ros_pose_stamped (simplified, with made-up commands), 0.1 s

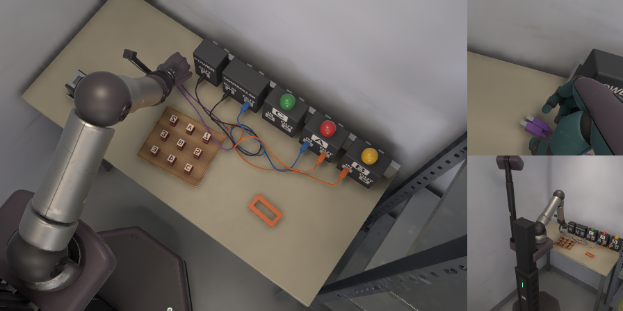R 627 152 58, 6 37 -93, 99 -16 0, 24, tips 15 20 124, 15 74 125, 6 43 74, -10 40 66, -22 39 60. Camera 183 -386 1461, 24 16 -96, 58 -81 0
pose: {position: {x: 0.6272, y: 0.1518, z: 0.0576}, orientation: {x: -0.747, y: -0.636, z: -0.145, w: 0.124}}
gripper: {position: 0.0239}
thumb: {thumb_x: 0.0146, thumb_y: 0.0199, thumb_z: 0.1243}
index: {index_x: 0.0152, index_y: 0.0741, index_z: 0.1254}
middle: {middle_x: 0.0063, middle_y: 0.0434, middle_z: 0.0740}
ring: {ring_x: -0.0099, ring_y: 0.0401, ring_z: 0.0661}
little: {little_x: -0.0216, little_y: 0.0391, little_z: 0.0598}

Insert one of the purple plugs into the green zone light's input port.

pose: {position: {x: 0.6300, y: 0.1516, z: 0.0508}, orientation: {x: -0.747, y: -0.636, z: -0.146, w: 0.124}}
thumb: {thumb_x: 0.0147, thumb_y: 0.0196, thumb_z: 0.1243}
index: {index_x: 0.0152, index_y: 0.0741, index_z: 0.1253}
middle: {middle_x: 0.0066, middle_y: 0.0435, middle_z: 0.0733}
ring: {ring_x: -0.0099, ring_y: 0.0400, ring_z: 0.0661}
little: {little_x: -0.0217, little_y: 0.0394, little_z: 0.0593}
